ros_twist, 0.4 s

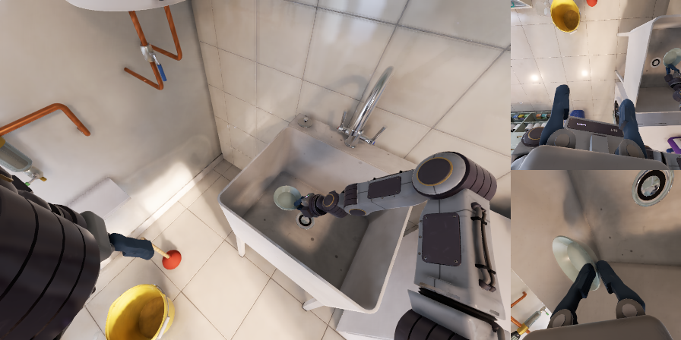R 405 -367 802, 56 12 -82, -80 -17 -58, 3. L 359 79 1218, 0 0 -100, 0 -100 0, 72. Base. Camera 220 -42 1488, 49 -33 -81, -57 -82 0

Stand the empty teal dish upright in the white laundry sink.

right_twist: {linear: {x: 0.014, y: -0.006, z: -0.210}, angular: {x: -0.01, y: -0.01, z: -0.18}}
right_gripper: {position: 0.000}
left_twist: {linear: {x: 0.000, y: 0.000, z: 0.000}, angular: {x: 0.00, y: 0.00, z: 0.00}}
left_gripper: {position: 0.072}
cmd_vel: {linear: {x: 0.000, y: 0.000}, angular: {z: 0.000}}
